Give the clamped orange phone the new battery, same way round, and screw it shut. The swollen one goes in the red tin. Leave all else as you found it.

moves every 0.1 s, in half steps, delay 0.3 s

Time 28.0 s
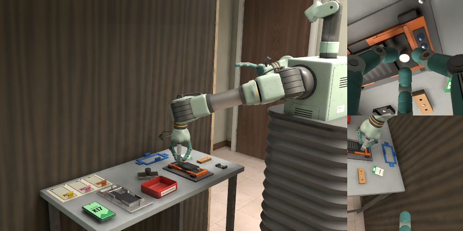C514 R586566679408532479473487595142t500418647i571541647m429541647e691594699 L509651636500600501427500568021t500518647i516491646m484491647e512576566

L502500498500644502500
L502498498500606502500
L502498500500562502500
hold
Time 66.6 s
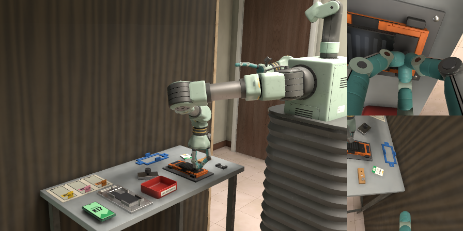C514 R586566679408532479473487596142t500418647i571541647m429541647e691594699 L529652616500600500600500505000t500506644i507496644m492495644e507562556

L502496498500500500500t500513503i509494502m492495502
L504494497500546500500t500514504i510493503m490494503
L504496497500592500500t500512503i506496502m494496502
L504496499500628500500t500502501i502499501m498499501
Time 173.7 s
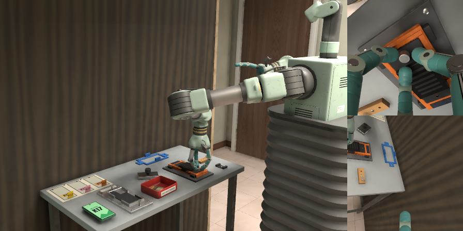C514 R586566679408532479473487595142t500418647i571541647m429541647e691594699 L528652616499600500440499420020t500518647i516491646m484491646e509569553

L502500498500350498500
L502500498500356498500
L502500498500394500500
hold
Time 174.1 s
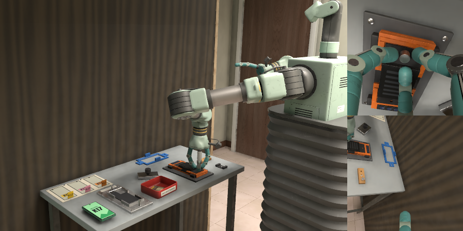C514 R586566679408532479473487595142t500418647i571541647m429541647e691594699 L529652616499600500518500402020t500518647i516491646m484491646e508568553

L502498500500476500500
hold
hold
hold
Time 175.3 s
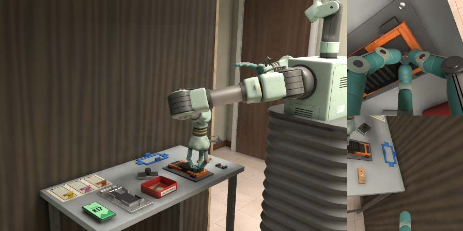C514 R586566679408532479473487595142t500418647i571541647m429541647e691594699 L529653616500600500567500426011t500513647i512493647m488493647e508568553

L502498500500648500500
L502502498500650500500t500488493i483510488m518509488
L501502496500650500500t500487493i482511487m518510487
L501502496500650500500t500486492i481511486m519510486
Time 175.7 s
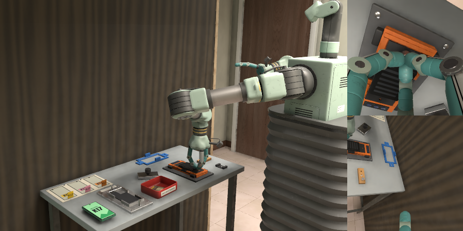C514 R586566679408532479473487596142t500418647i571541647m429541647e691594699 L529652616499600500508500400001t500507643i508495644m492496643e509569553

L501502496500650502500
L502502498500650502500
L502502498500650502500
L500502498500650500500
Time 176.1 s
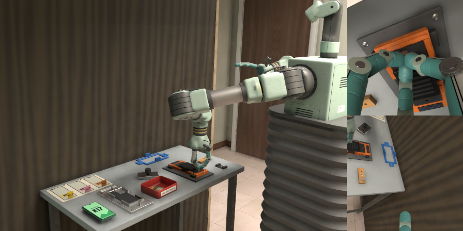C514 R586566679408532479473487595142t500418647i571541647m429541647e691594699 L529652616500600501432500426001t500507644i508495644m492496644e509569553

L500502498500650500500e501502504
L500502498500650500500
L500502498500652502500
L500502498500652502500
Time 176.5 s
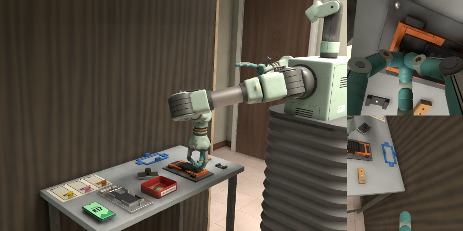C514 R586566679408532479473487595142t500418647i571541647m429541647e691594699 L529652616500600501400500510001t500507643i508495644m492496644e509570552

L500502498500652502500
L500502500500650500500
L500502500500650500500
L502502500500650500500
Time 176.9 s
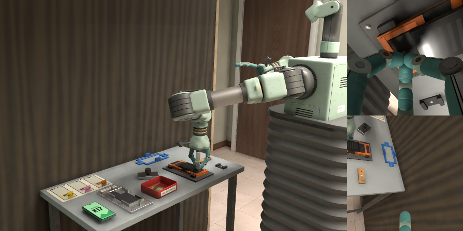C514 R586566679408532479473487595142t500418647i571541647m429541647e691594699 L529652616500600500440500580001t500507644i507495644m492496644e509570552

L502502500500650500500i481513485m521510485
L502502500500644500500
L504502497500606500500
L504502497
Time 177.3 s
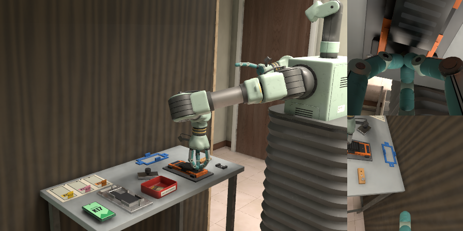C514 R586566679408532479473487595142t500418647i571541647m429541647e691594699 L528652616500600500518500598002t500506643i505492644m489499644e509571552

L504502497500526500500
hold
hold
hold
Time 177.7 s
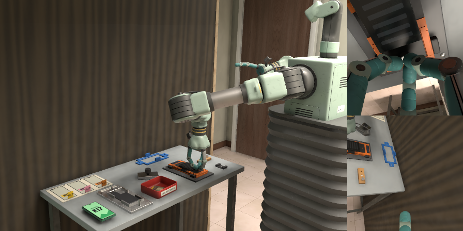C514 R586566679408532479473487596142t500418647i571541647m429541647e691594699 L528652616500600500559500581003t500506643i503490644m488500644e509572552

hold
Lt500489493i486513487m521508486
L504498497t500499498i496506495m510502494
L504496497t500510502i508499501m497495500
L504492497t500514504i513496503m493492503
L504484497t500515505i514496504m491490504
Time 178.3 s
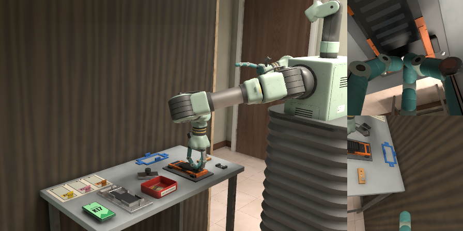C514 R586566679408532479473487595142t500418647i571541647m429541647e691594699 L528652616501600500561500580003t500506643i503490644m488501644e509572552

L502480500500496500500t500508503i511500503m495492503
L505474507500478500500t500502500i505502501
L507470519500454500500m501498500
L514470536500420500500
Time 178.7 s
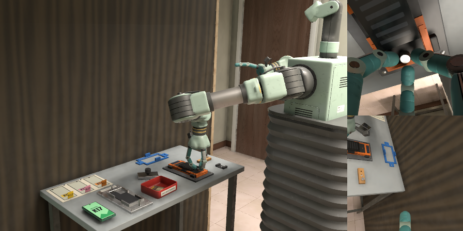C514 R586566679408532479473487596142t500418647i571541647m429541647e691594699 L529651616501600500560500580023t500520647i515487646m482493647e509571551

L518472550500392500500e499482561
L522476565500372500500e501480577
L524478575498364500500
L526480581500360500500
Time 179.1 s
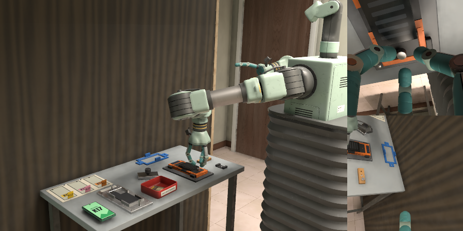C514 R586566679408532479473487595142t500418647i571541647m429541647e691594699 L530647619501600500537500593025t500521646i518490647m482490647e509569556

L527484583500360500500
L529488585500360500500
L529492585500360500500
L529494587498360500500
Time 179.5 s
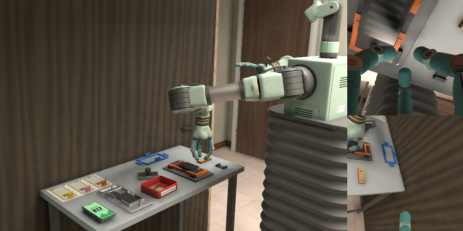C514 R586566679408532479473487596142t500418647i571541647m429541647e691594699 L533645630501600500474500596025t500521646i518490647m482489647e509566566

L527498585498360500500
L527504585500360500500
L527508583500360502500
L525518573500360500500
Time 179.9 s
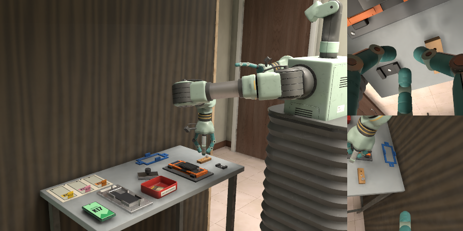C514 R586566679408532479473487596142t500418647i571541647m429541647e691594699 L537644645500600500409500542025t500521646i518490647m482489647e513563584

L522522565500364500500
L515530548500382500500
L511532533502406500500
L506524515502440502500
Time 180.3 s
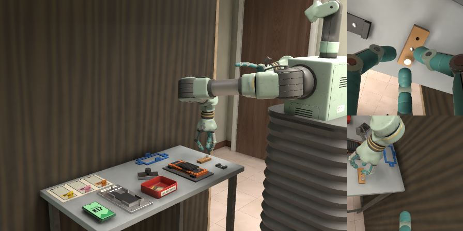C514 R586566680408532479473487596142t500418647i571541647m429541647e691594699 L541645657500600500403500477025t500521646i518490647m482489647e518563595

hold
hold
L500500498500496500500
hold
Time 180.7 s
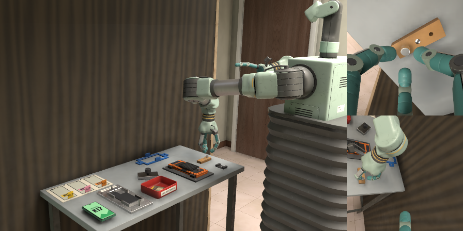C514 R586566680408532479473487596142t500418647i571541647m429541647e691594699 L543650664500600500431500428025t500521646i518490647m482489647e522564602

hold
hold
L499508496
L499518496
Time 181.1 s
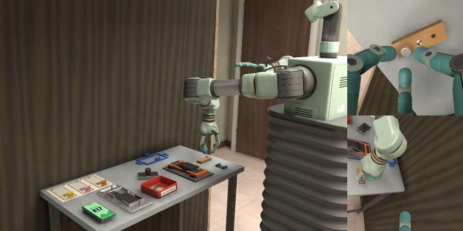C514 R586566679408532479473487596142t500418647i571541647m429541647e691594699 L543651664500600500435500424025t500521646i518490647m482489647e523565602

L499526496500500498500
L500524498
L500518498
L500514498t500496500i496502500m504503500
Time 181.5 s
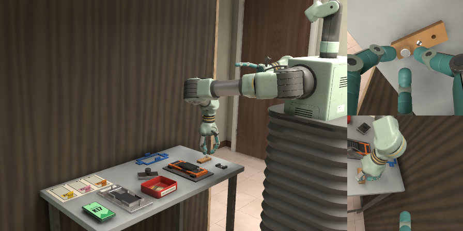C514 R586566680408532479473487596142t500418647i571541647m429541647e691594699 L543652664500600500435500424025t500521646i518490647m482489647e523565602

L502508498m505503500
L502504498t500496500i495503500
Lt500496500i495503500m505503500
Lt500496501i495503500m505503500
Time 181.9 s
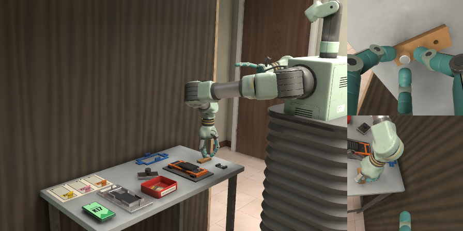C514 R586566680408532479473487596142t500418647i571541647m429541647e691594699 L543656664501600500435500424024t500520646i518490647m483490647e524568602

Lt500496501i495503500m505503500
Lt500497500i499501499m501501499
Lt500496497i494503496m506503496
L499494496t500492495i489506493m511506493
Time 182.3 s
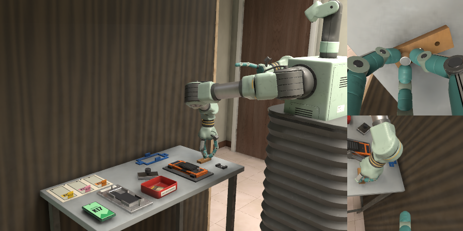C514 R586566680408532479473487596142t500418647i571541647m429541647e691594699 L543657664501600500435500424011t500514647i512493647m489494647e524569602

L500490498t500489494i485508491m515509491
L500486498i486508492m514508492
L502482498t500490495
L502480498
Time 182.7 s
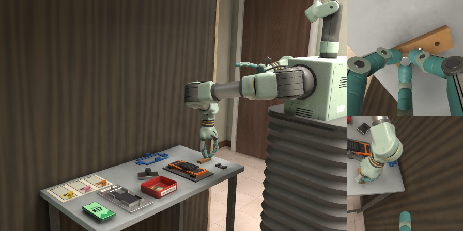C514 R586566680408532479473487596142t500418647i571541647m429541647e691594699 L543657664501600500435500424009t500513646i511494646m489494647e524569602

L502478498
L499476496
L499482496
hold
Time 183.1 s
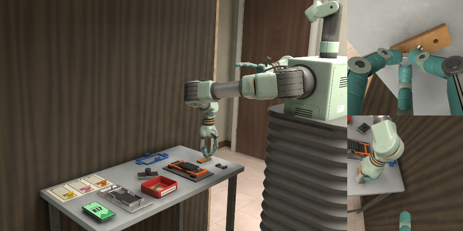C514 R586566680408532479473487596142t500418647i571541647m429541647e691594699 L543655664501600500435500424008t500513646i511494646m490494646e523567602

hold
L502496498
hold
hold
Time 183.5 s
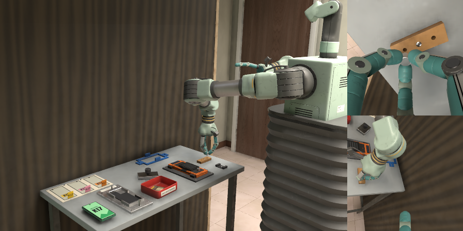C514 R586566680408532479473487596142t500418647i571541647m429541647e691594699 L543652664501600500435500424008t500513646i511494646m490494646e523566602

L495482493500476500500
L488466488500448500500
L474456476500408500500e481452485
L460456464500378500500
L446462450500358500500
L434468441498348500500
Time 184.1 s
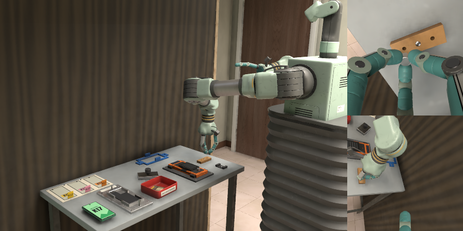C514 R586566680408532479473487596142t500418647i571541647m429541647e691594699 L542650664501600500443500418008t500513646i511494646m490494646e522564601

L428476436498344498500
L425484432498342498500
L423492433500342500500
L423498433498344500500
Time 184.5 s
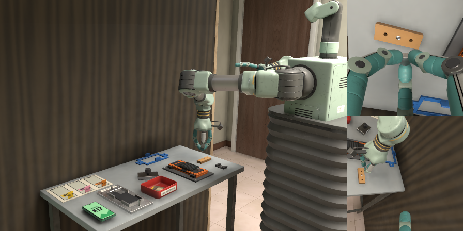C514 R586566680408532479473487596142t500418647i571541647m429541647e691594699 L535644657500600500510500400008t500513646i511494646m490494646e517555595

L425504434500344500500
L430512438500344500500
L439518444500342500500e486504460
L450524453498346500500
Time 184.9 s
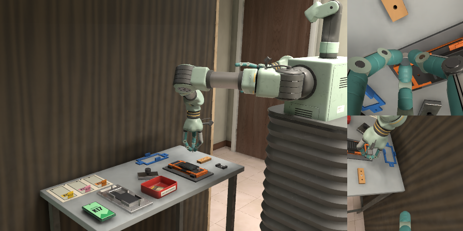C514 R586566679408532479473487595142t500418647i571541647m429541647e691594699 L522643647500600500582500443008t500513646i511494646m490494646e513550585

L465528467498368500500
L476530477498394500500
L490520489500434500500
L497510494
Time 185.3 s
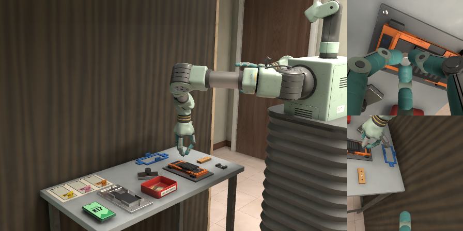C514 R586566679408532479473487595142t500418647i571541647m429541647e691594699 L511646637501600500594499535008t500513646i511494646m490494646e510549577

L500500498500488502500
L502498498
hold
hold
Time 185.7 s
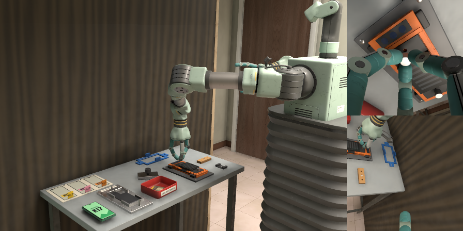C514 R586566679408532479473487596142t500418647i571541647m429541647e691594699 L509649635501600500575499566008t500513646i511494646m490494646e510550577

hold
L504506497502500500500
L503512495
L503518495i488507493m514507492
L504516497
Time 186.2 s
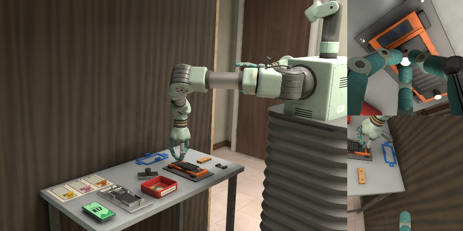C514 R586566679408532479473487595142t500418647i571541647m429541647e691594699 L509650635500600500574500567008t500513646i511494646m490494646e510550577

L502512498
L502510498
L502504498
hold
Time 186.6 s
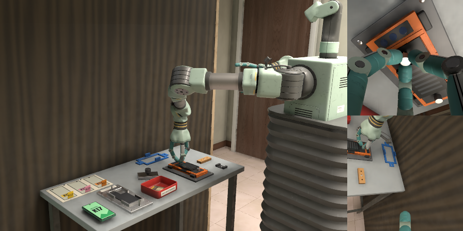C514 R586566679408532479473487596142t500418647i571541647m429541647e691594699 L509652635500600501574499567008t500513646i511494646m490494646e510552577

hold
L502498498500544500500
L502498500500588500500
L502498500500626502500
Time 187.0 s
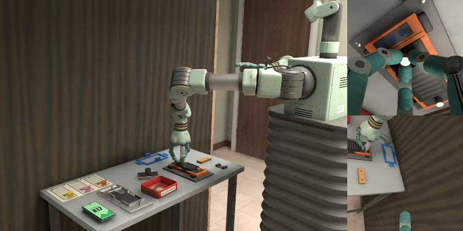C514 R586566679408532479473487596142t500418647i571541647m429541647e691594699 L509653635500600501574499567008t500513646i511494646m490494646e510552578

L502496500500640502500
L502496500500646502500
L502496500500648500500
L502496500500648500500e501520494
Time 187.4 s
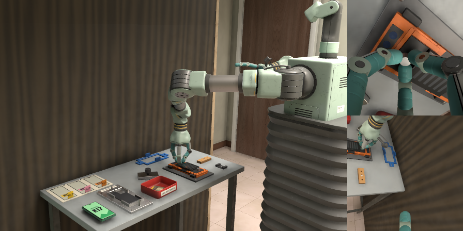C514 R586566679408532479473487595142t500418647i571541647m429541647e691594699 L509653635500600500596500528008t500513646i511494646m490494646e510554576

L502498498500648500500
L502498498502646502500
L502498498502646502500
L502498498502646502500
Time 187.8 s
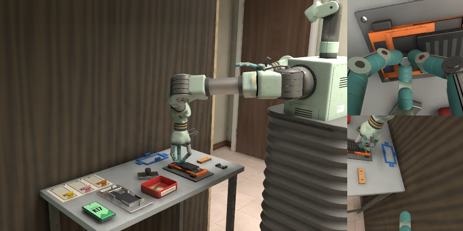C514 R586566679408532479473487596142t500418647i571541647m429541647e691594699 L509653635500600500581500442008t500512646i510494646m490494647e510558574

L502498498500648502500e502516500
L502498498500648502500
L502496498500648502500
L502496498500648502500
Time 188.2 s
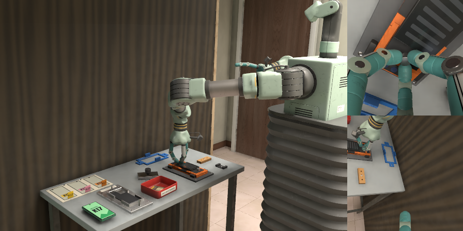C514 R586566679408532479473487595142t500418647i571541647m429541647e691594699 L509653635500600501514501401008t500512646i511494646m490494647e510562572

L502496498500648502500
L502496498500646502500
L502496498500646502500
L502496498500646500500e503512504
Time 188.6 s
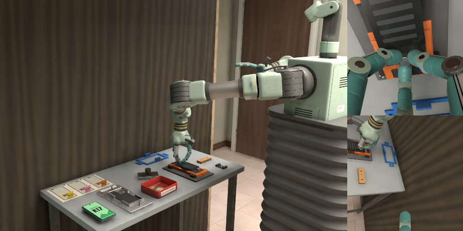C514 R586566680408532479473487596142t500418647i571541647m429541647e691594699 L509653635500600500446500416008t500512646i511494646m490494647e510563571

L502496498500648500500t500490495i489510493
L502498498500648502500
L502496498502648502500i491510494m515506492
L502496498500648502500
